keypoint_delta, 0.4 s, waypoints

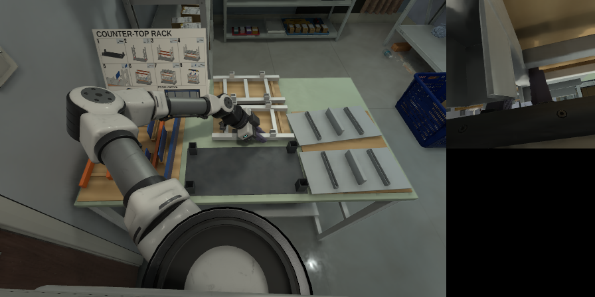R 150 633 481, 71 71 -1, 1 0 100, 20. Base. Head 2 56. Camera 1457, 0 83 56, 100 0 0

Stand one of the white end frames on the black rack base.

R521395489494505522505493479 B500500500
